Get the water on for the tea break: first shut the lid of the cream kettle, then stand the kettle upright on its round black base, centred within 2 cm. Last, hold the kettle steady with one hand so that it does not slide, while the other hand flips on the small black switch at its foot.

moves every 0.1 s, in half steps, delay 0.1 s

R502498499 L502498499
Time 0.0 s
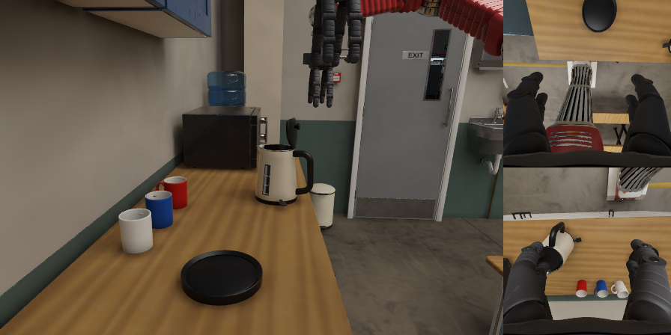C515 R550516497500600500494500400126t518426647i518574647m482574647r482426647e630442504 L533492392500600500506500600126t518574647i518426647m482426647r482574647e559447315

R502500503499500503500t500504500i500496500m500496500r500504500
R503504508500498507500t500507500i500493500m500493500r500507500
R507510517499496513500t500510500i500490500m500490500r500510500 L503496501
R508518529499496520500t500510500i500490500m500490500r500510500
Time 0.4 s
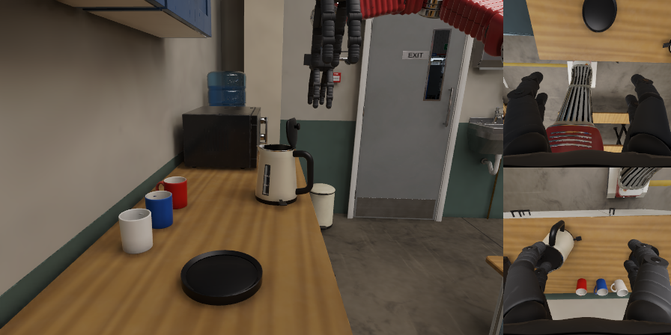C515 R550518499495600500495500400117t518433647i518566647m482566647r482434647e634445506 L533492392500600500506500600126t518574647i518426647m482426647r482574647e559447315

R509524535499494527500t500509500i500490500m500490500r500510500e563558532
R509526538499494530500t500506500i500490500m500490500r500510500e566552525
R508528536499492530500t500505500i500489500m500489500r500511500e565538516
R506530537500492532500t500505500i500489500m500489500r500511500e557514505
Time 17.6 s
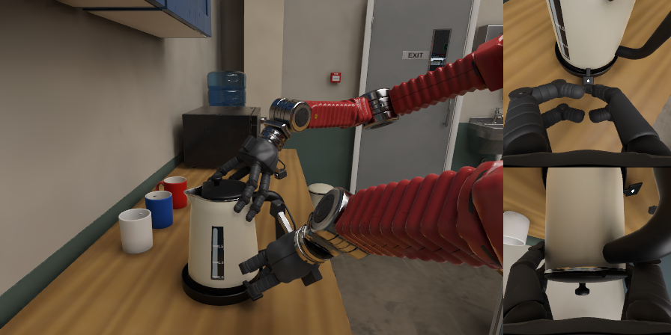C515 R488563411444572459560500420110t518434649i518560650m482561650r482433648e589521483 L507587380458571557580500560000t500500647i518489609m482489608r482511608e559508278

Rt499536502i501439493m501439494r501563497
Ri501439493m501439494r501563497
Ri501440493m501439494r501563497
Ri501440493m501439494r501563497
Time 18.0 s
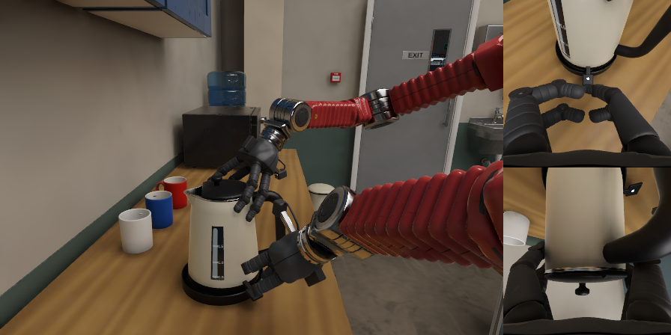C515 R488563411444572459560500420111t518434649i518560650m482560650r482433648e589521483 L507586380458571557580500560000t500500647i518489609m482489608r482511608e559507278

Ri501440493m501439494r501563497
Ri501440493m501439494r501563497 L501498502
Ri501440493m501439494r501563497
Ri501440493m501439494r501563497
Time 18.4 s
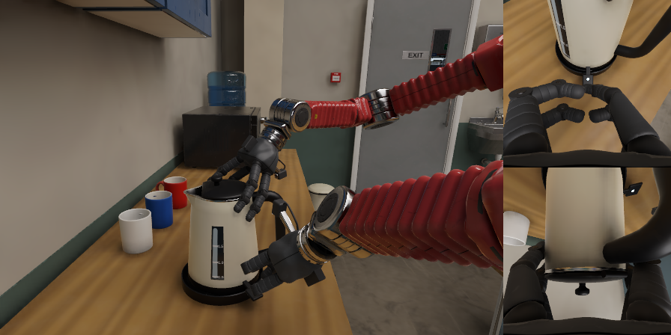C515 R488563411444572459560500420111t518434649i518560650m482561650r482433648e589521483 L507586380458571557580500560000t500500647i518489609m482489608r482511608e559507278

Ri501440493m501439494r501563497 L502498499
Ri501440493m501439494r501563497
Ri501440493m501439494r501563497
R504490502500500500500i501440493m501439494r501563497
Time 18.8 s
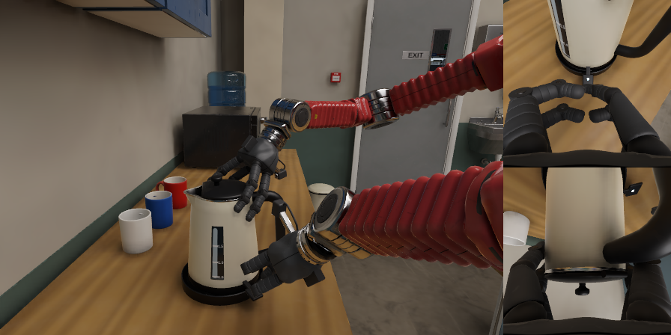C515 R488563411444572459560500420111t518434649i518560650m482561650r482433648e589521483 L507586380458571557580500560000t500500647i518489609m482489608r482511608e559508278

Ri501440493m501439494r501563497
Ri501440493m501439494r501563497
Ri501440493m501439494r501563497
R506490501500500500500i501440493m501439494r501563497
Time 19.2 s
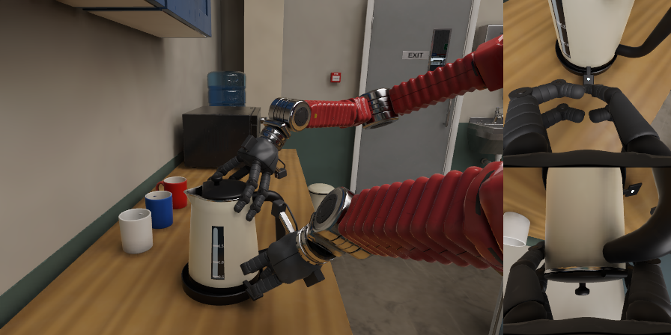C515 R489563412444572459560500420110t518434649i518560650m482561650r482433648e589521483 L507587380458571557580500560000t500500647i518489609m482489608r482511608e559508278

Ri501440493m501439494r501563497
Ri501440493m501439494r501563497
Ri501440493m501439494r501563497
Ri501440493m501439494r501563497
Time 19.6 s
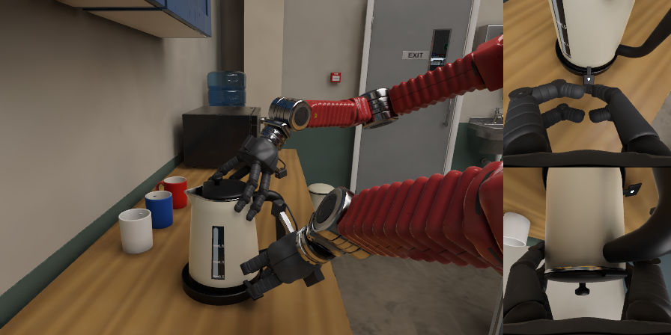C515 R489563412445573459560500420110t518434649i518560650m482560650r482433648e589520483 L507587380458571557580500560000t500500647i518489609m482489608r482511608e559508278

R502496499t499518503i501469501m501468502r501533504 L504492495
Rt500501500i500500501m500500501r500500501 L507486488
Rt500499500i500501500 L511478478
R504496499m500500501r500500501 L512468465
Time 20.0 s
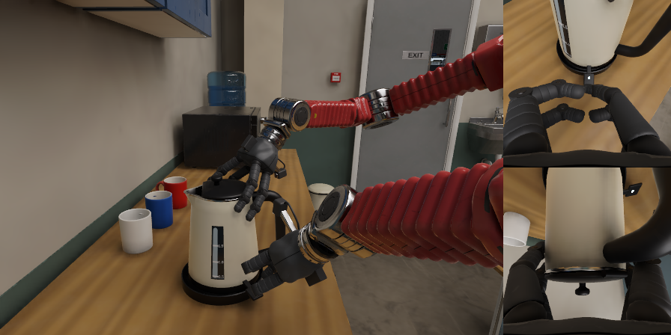C515 R488563412445572459560500420115t518432648i518563650m482564650r482430648e588521483 L508584377458571557580500560000t500500647i518489609m482489608r482511608e560506275

Rt500500501i500499501m500498501r500501501 L512460458
Rt500499500i500500501m500498500 L514458457
R503494498t500496500i500505499m500503499r500499500 L517458457
R502488499499500503500t500489496i500513495m500513494r500493496 L516460455
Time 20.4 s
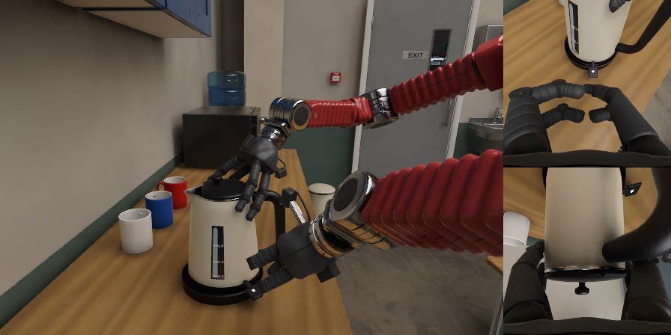C515 R489562412445572459560500420118t518430648i518564651m482565650r482427647e588520483 L511576368458571557580500560000t500500647i518489609m482489608r482511608e563500265

R503470498501500504500t500487494i500518491m500522489r500487492 L516458455
R507450503t500488492i500519489m500520488r500484489 L516458455e519460458
R510434508t500490493i500516490m500515490r500487491 L514464464e516464467
R512428511m500507495r500494496 L509474474
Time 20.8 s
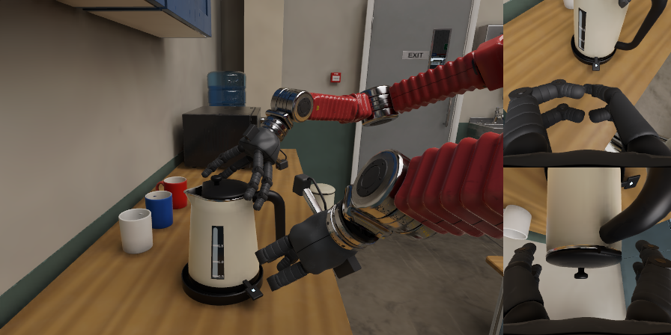C515 R489553412443571459560501420126t518415640i518584640m482586639r482412638e589517485 L514568359457571557580500560000t500500647i518489609m482489608r482511608e567492256

R517432522t500497497i500505497r500499499 L507484485
R528438541t500500499i500501499m500500501r500502501 L503490493
R540452558i500499500m500499501
R547464572r500501501
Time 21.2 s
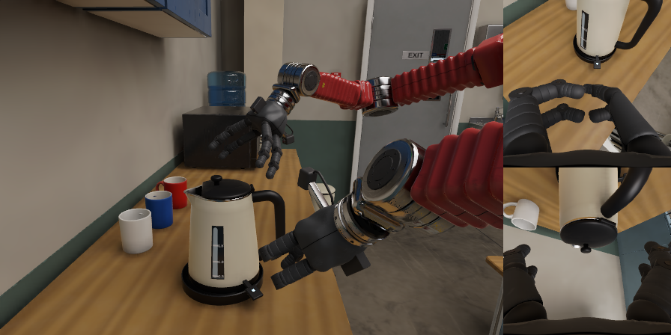C515 R495540420443571459559501420126t518412637i518588637m482589637r482412637e593511493 L514566357458571557580500560000t500500647i518489609m482489608r482511608e568491255

R546474575 L503498501
R542480565
R533484552
R523488533
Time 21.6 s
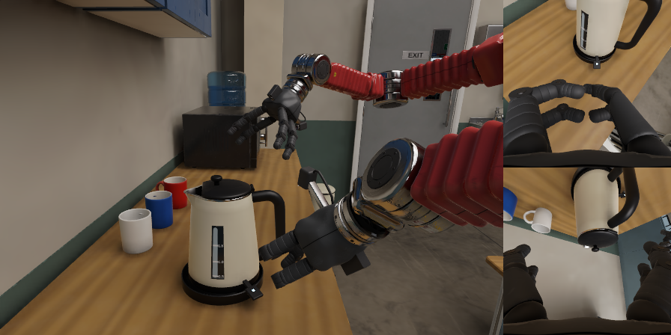C515 R503536434443571459559501420126t518412638i518587638m482588638r482412638e605507502 L514566357458571557580500560000t500500647i518489609m482489608r482511608e568491255

R512492518
hold
hold
hold
hold
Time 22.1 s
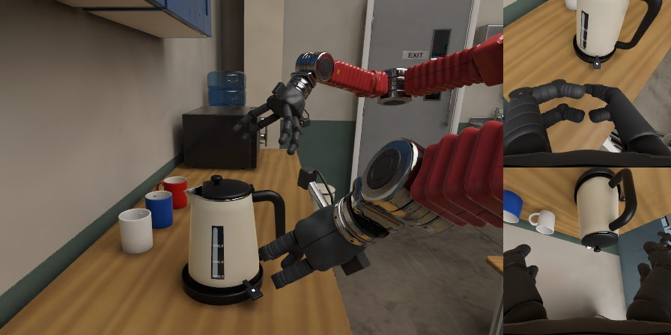C515 R505536437443571459560501420126t518412638i518587638m482588638r482412638e607506504 L514566357458571557580500560000t500500647i518489609m482489608r482511608e568491255

hold
R500500500
hold
hold
hold
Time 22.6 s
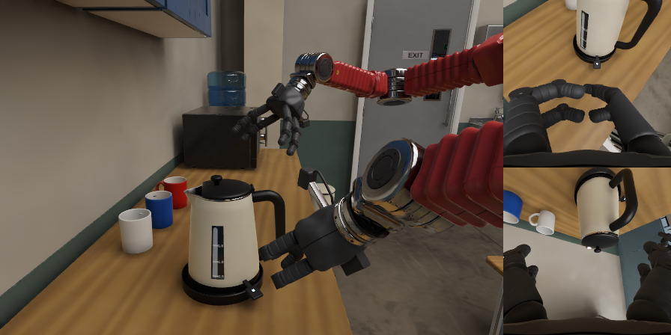C515 R505536437443571459560501420126t518412638i518587638m482588638r482412638e607506504 L514566357458571557580500560000t500500647i518489609m482489608r482511608e568491255

hold
hold
hold
hold
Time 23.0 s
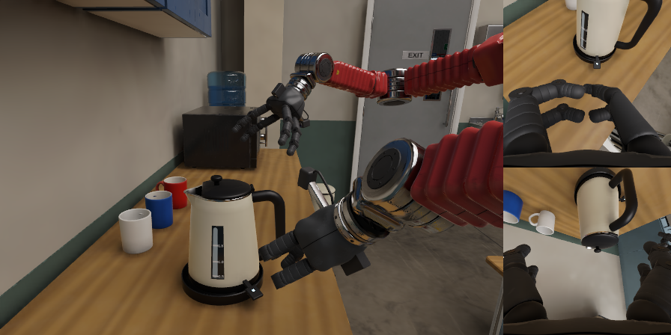C515 R505536437443571459560501420126t518412638i518587638m482588638r482412638e607506504 L514566357458571557580500560000t500500647i518489609m482489608r482511608e568491255

hold
hold
hold
hold
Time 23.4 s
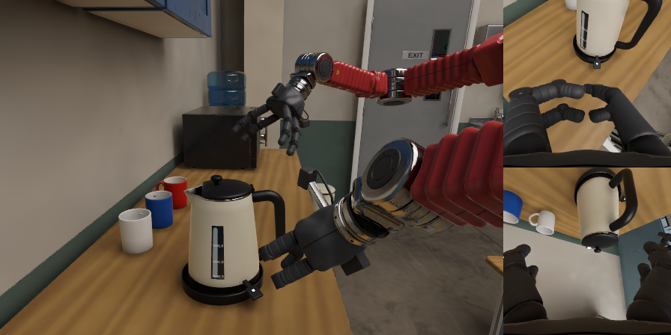C515 R505536437443571459560501420126t518412638i518587638m482588638r482412638e607506504 L514566357458571557580500560000t500500647i518489609m482489608r482511608e568491255

done
